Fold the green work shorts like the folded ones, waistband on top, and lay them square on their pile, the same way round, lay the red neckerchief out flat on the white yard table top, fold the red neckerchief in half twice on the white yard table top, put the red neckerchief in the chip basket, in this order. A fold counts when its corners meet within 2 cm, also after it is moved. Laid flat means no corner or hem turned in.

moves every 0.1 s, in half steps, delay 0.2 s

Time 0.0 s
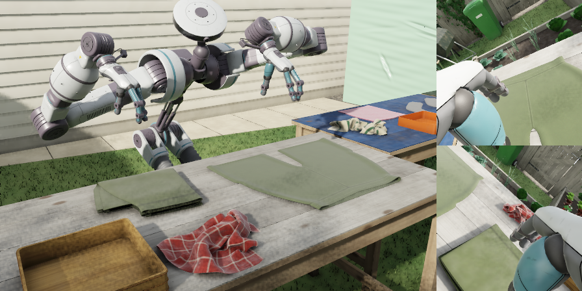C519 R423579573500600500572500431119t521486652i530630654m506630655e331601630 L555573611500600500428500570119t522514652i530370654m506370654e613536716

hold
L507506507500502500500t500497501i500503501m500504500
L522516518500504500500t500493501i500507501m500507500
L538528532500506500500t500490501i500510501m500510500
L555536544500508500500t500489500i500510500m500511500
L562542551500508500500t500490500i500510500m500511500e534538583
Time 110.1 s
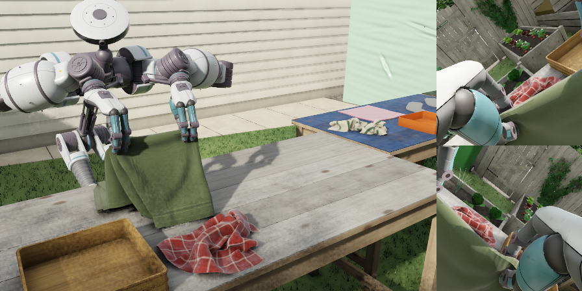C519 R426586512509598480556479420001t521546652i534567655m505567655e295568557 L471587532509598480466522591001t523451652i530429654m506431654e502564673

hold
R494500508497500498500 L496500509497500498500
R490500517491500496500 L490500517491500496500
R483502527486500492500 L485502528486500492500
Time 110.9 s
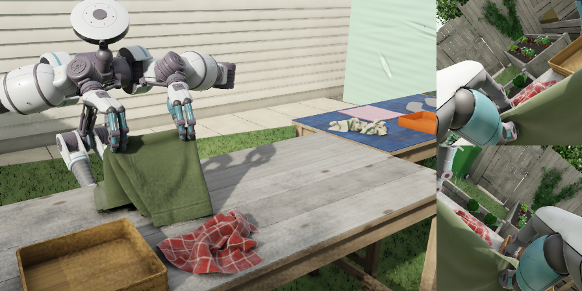C519 R424587516513595472555470422001t521546652i534567655m505567655e289570559 L469587536513595472467531589001t523451652i530429654m506431654e505566678

R480510532483500490500 L480510532481500492500e517524532
R480510532481500492500i495479491m501487493 L481514533481500492500e515530530
R482512532481500492500 L481512531481500492500
R484512530483500493500t504529488e472506512 L485512528483500493500
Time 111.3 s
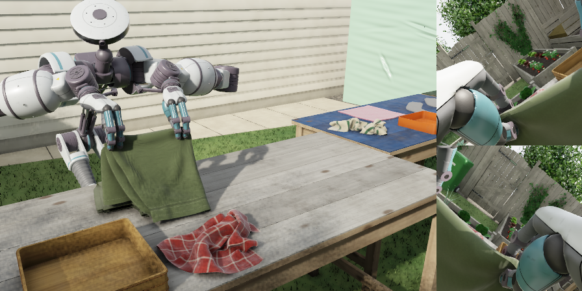C519 R420588522519590460553456427001t521546653i534568655m505568656e281573562 L465589543518589459470545584001t523451652i530429654m506431654e509571685

R484514526485500494500 L485512524486500492500
R489508519488500496500i500477490 L490510517489500495500
R492508514492500497500 L494508513492500497500
hold
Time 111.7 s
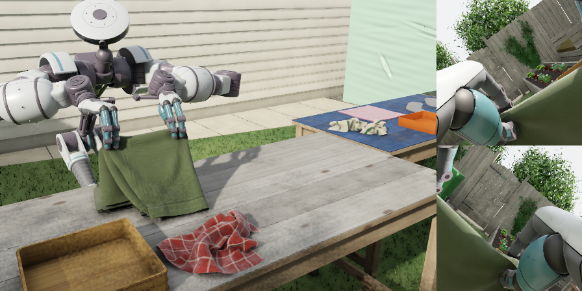C519 R417590527524583449550445434001t519546653i529569655m504568656e275574564 L462591548523583449472556578001t523451652i530429654m506431654e511578690

R499502502498500499500 L499502502498500499500
R500498500
hold
hold
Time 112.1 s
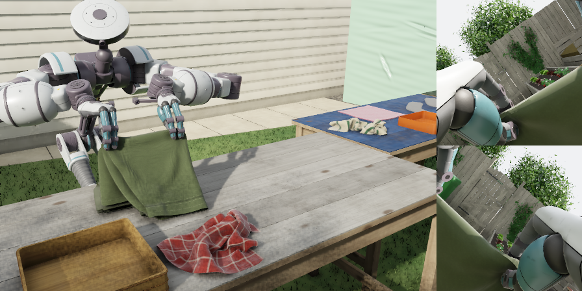C519 R416591529525581446550442436001t519546653i526569655m504567655e274576565 L461592549524580445473559576001t523451652i530429654m506431654e512580692

hold
hold
hold
hold
